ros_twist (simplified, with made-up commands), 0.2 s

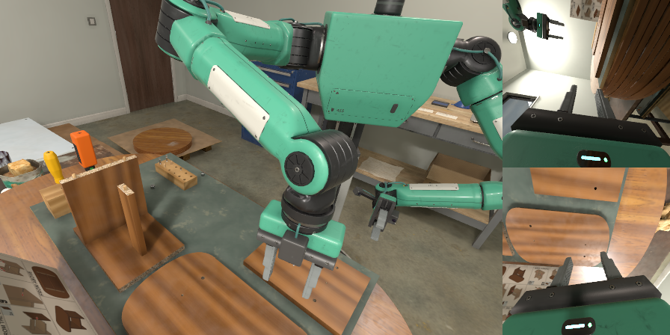R 684 -207 409, 9 -4 -99, 28 96 -2, 55. L 349 65 241, 93 -38 1, 0 -1 -100, 37. Base. Camera 951 -248 772, -85 -10 -53, -15 99 6

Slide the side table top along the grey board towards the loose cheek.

right_twist: {linear: {x: 0.110, y: -0.156, z: -0.147}, angular: {x: -0.03, y: -0.13, z: -0.28}}
right_gripper: {position: 0.060}
left_twist: {linear: {x: 0.024, y: -0.232, z: -0.075}, angular: {x: 0.02, y: 0.00, z: -0.38}}
left_gripper: {position: 0.037}
cmd_vel: {linear: {x: 0.000, y: 0.000}, angular: {z: 0.00}}
